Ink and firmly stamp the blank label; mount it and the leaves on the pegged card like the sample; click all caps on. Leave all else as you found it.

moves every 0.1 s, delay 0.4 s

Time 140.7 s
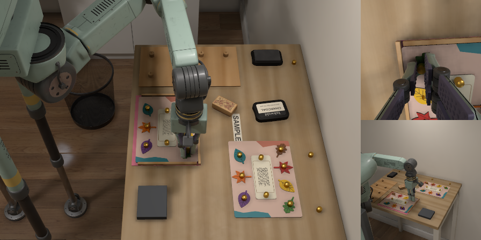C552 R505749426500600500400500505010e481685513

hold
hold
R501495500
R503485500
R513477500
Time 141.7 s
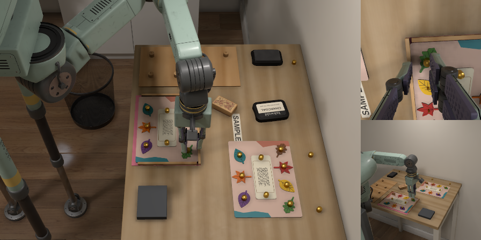C552 R509742426501600500400501505024e480683513

R570501498500500498500
R570501498
R571501498500500498500
R571501498500500497500
R563503498
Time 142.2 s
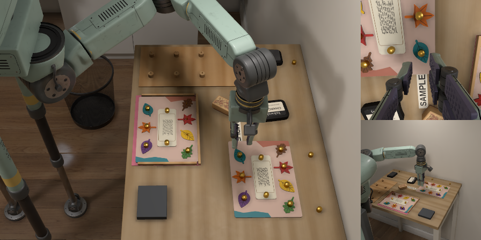C552 R542737425501600499400501505024e490683501

R553509498
R536514499
R519515500
R507512500
hold
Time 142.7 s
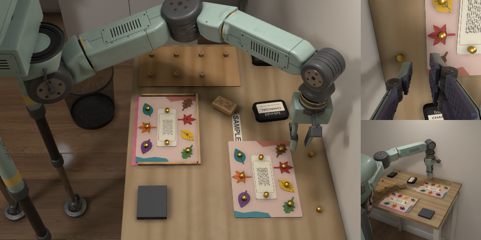C552 R574737424502600499400502505024e502687479

hold
R500500500500500499500
hold
hold
R500507502
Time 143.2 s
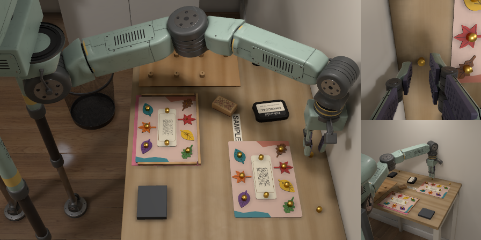C552 R584743423503600500400503505024e505691470

R500514503
R500516502
R500513500
R500509499
R500506500
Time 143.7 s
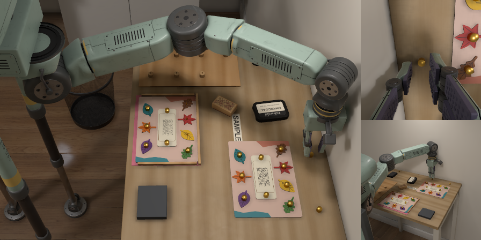C552 R584745424504600500400504505024e505692471

hold
hold
hold
R500500500500500500476
hold
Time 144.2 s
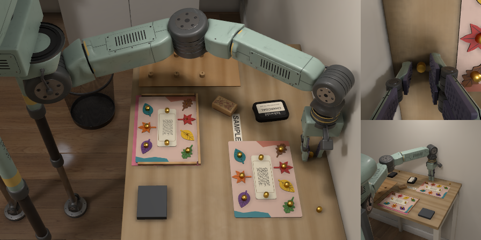C552 R584750424504600500400504505024e505695473

hold
hold
hold
hold
hold
hold
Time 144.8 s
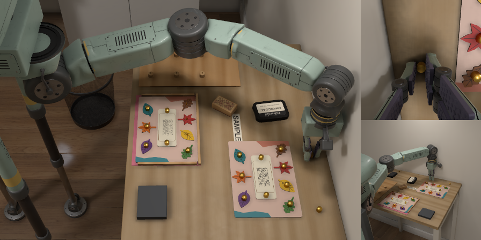C552 R584750424504600500400504505011e505695473

R499495500
R497486500
R486473502
R469463506
R451466510
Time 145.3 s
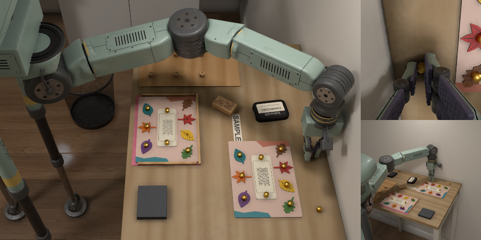C552 R584750424504600500400504505010e505695473

R438480512
R431494513
R430500513e471497548
R429501514
R430501513
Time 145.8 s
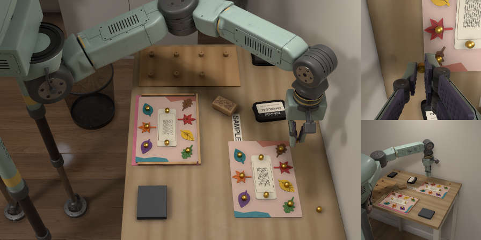C552 R569736427505600500400505505010e500686484

R430501513
R429501513
R437504512
R445509510
R463513506
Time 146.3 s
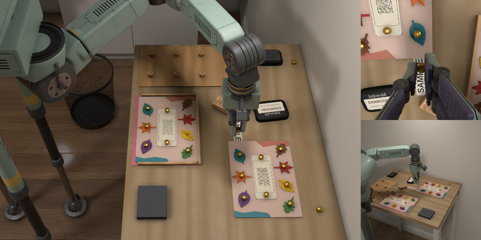C552 R532735434505600499400505505010e484683509

R481515503500500502500
R494512501
hold
hold
hold
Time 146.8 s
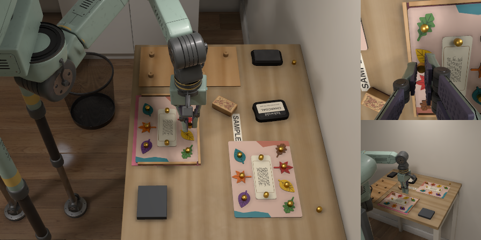C552 R505739439505600499400505505010e469683523

R501507500
R501513500
R500514500
R500511500
R500509500
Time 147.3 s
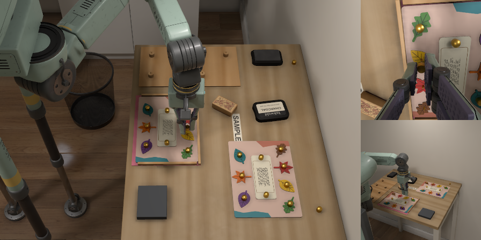C552 R505742439504600499400504505010e469684523

R500506500
R500506500
R500508500
R500509500
R500511500
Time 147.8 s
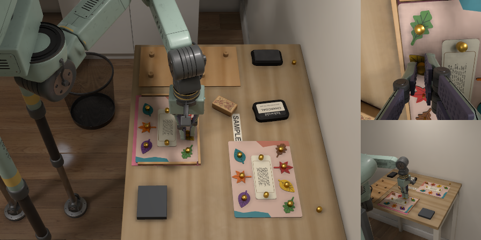C552 R505748439503600499400503505010e469687524

hold
R500509500
R500504500
R500501500
R500500500
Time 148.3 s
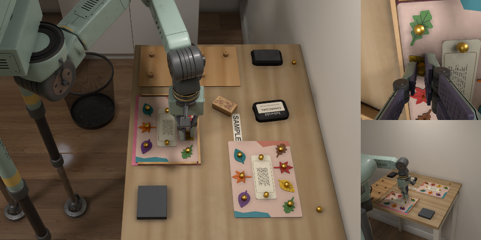C552 R505749439504600499400504505010e469687524

hold
hold
R500500500500500500514
hold
hold
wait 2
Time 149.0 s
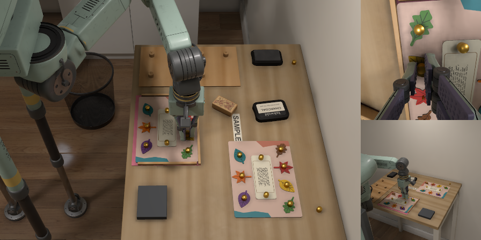C552 R505749439504600499400504505010e469687524

hold
R501494500
R502485499
R511476492
R526470481
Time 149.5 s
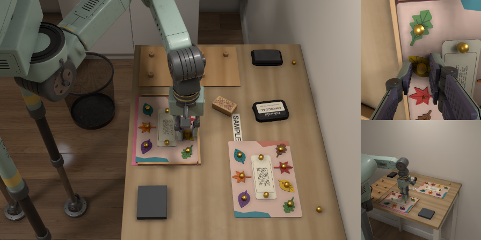C552 R505749439504600499400504505024e469687524

R541475471
R550488465
R556498461
R559500459
R559500459
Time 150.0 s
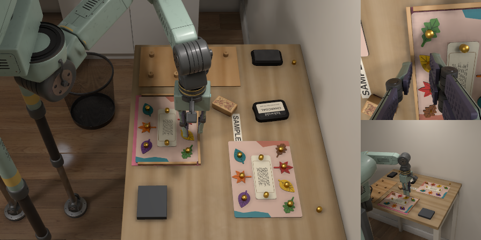C552 R510740435504600499400504505024e473683519

R558501460
R559501459
R558501460
R555501462
R552501465499500498500
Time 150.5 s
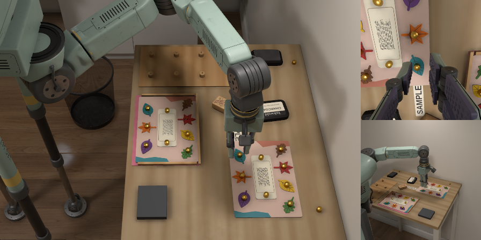C552 R538736415502600500400502505024e493681495

R550503466
R542509472
R534514476
R522516486
R510516494
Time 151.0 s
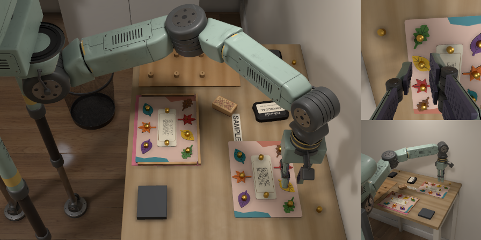C552 R568736395502600499400502505024e505686461

R504510500
hold
hold
hold
R501507501
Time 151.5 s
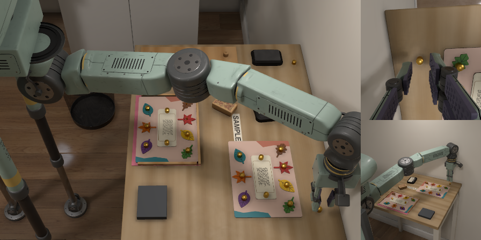C552 R581741384502600499400502505024e506692435

R501514502
R501516502
R500512501
R500509500
R500506500
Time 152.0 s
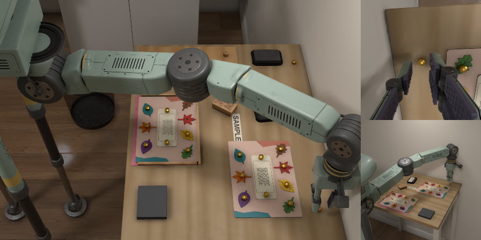C552 R582743385504600499400504505024e506693436

R500503500
R500501500
hold
hold
R500500500500500500476
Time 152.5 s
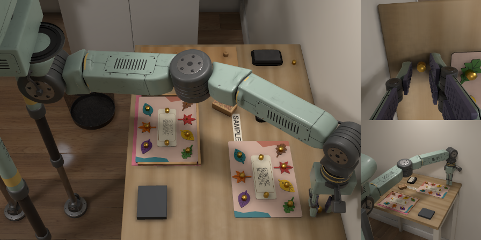C552 R582750385504600499400504505024e507696438

hold
hold
hold
hold
hold
hold
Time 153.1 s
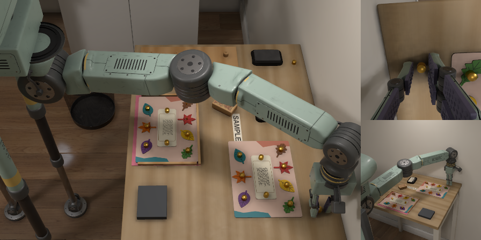C552 R582750385504600499400504505017e507696438

hold
R499495500
R498487501
R491475508
R479463518
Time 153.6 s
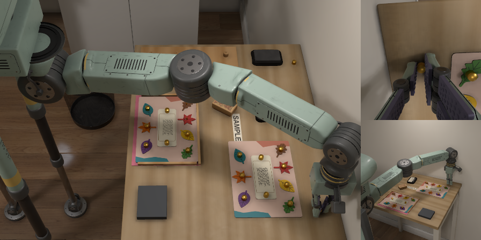C552 R582750385504600499400504505010e507696438

R467463530
R457477538
R452492542
R450498543
R448499544
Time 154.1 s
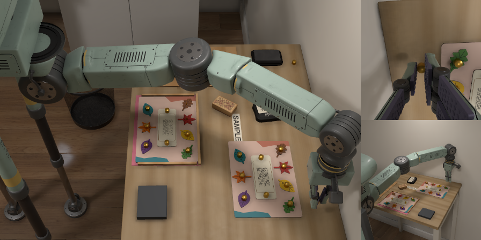C552 R578741388504600499400504505010e507690447

R447501545
R448501545
R448500545501500502500
R448500544
R448501544
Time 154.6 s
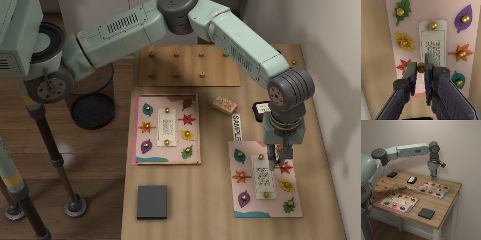C552 R554734410505600499400505505010e499682484

R447501545e455504546
R448500545e451508545
R453504540
R462512532
R474517522
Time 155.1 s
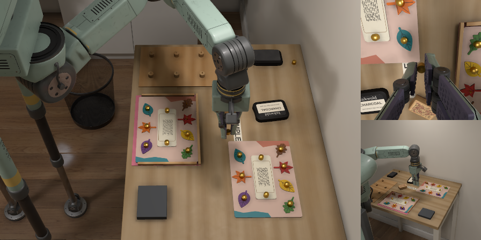C552 R527734433505600499400505505010e480680512

R488516511
R496512504
R499506500
hold
hold
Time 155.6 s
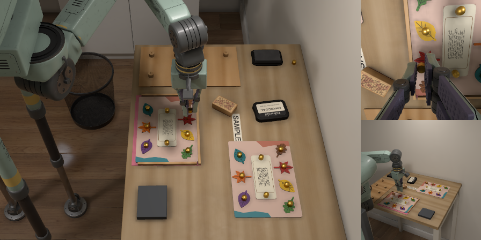C552 R506737451504600499400504505010e458685530

hold
R501506500
R501512501
R500514500
R500512500
R500508500
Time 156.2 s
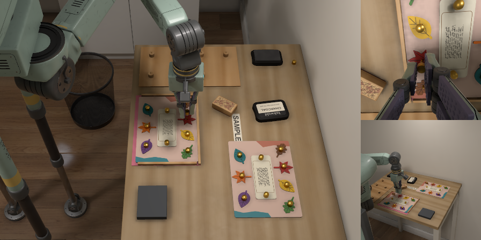C552 R504742452504600499400504505010e457687531

R500506500
R500506500
R500507500
R500508500
R500509500
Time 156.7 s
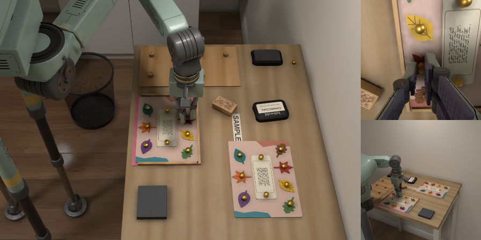C552 R505747452504600499400504505010e458689531

hold
hold
R500505500
R500501500
hold
R500500500
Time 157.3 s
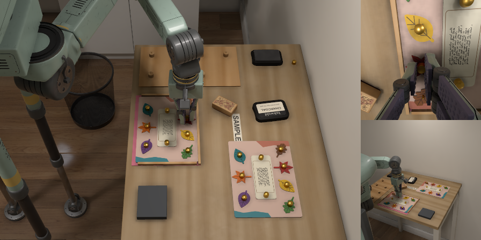C552 R504748452504600499400504505010e458690531

hold
hold
R500500500500500500514
hold
hold
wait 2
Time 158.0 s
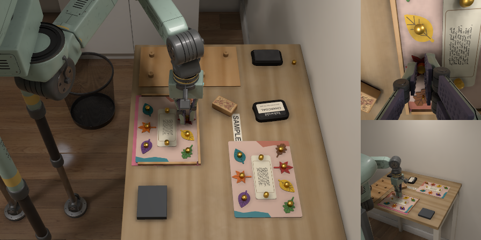C552 R504748452504600499400504505010e458690531

hold
R501496500
R501487500
R506478504
R516470511
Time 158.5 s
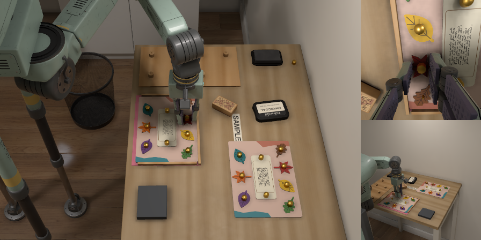C552 R504748452504600499400504505024e458690531

R530473521
R543485530
R551497535
R555501537501500499500
R555501537
